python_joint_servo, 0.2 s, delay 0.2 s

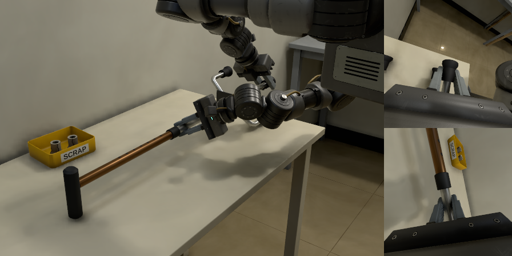R joints 33 -10 -82 79 32 -52 -52, 517 224 74, 75 46 -47, 50 8 86, 18. L joints 88 8 -113 92 -28 8 100, 477 -108 133, -11 -63 -76, -95 -14 26, 26. Torso joints 760. Base. Camera -341 1004 607, 66 -63 -42, -69 -72 0
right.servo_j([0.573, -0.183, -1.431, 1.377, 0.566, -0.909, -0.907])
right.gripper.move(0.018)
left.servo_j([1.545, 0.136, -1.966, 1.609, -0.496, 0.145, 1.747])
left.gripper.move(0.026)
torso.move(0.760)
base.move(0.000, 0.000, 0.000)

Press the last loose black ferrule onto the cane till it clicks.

right.servo_j([0.571, -0.144, -1.424, 1.425, 0.565, -0.916, -0.913])
right.gripper.move(0.000)
left.servo_j([1.548, 0.175, -1.969, 1.648, -0.503, 0.138, 1.737])
left.gripper.move(0.001)
